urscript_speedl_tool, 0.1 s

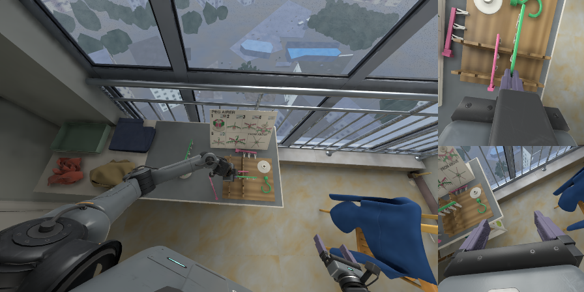R 451 700 -136, 21 73 64, 94 3 -35, 94. L 92 875 175, 40 91 -2, -6 0 -100, 5. Base. Head 22 67. Camera 1007, 0 92 39, 100 0 0

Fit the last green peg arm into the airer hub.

speedl(in_tool([0.000, 0.000, 0.000, 0.00, 0.00, 0.00]), a=5) # right
rq_move(0) # right
speedl(in_tool([-0.030, 0.008, -0.164, -0.07, 0.01, 0.22]), a=5) # left
rq_move(255) # left
set_base([0.000, 0.000, 0.00])
set_head([0.00, 0.00])
